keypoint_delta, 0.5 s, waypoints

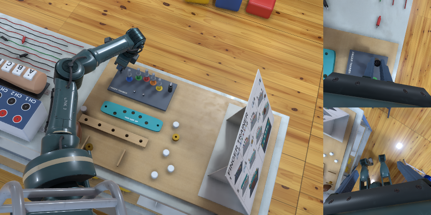R 174 890 64, 0 100 0, 31 0 -95, 110. L -94 1137 849, -29 95 13, 38 -1 93, 16. Base. Camera 1217, 6 87 50, 100 -7 0

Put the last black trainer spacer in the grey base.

R500500500 L499526500494501485507501514 B500500500
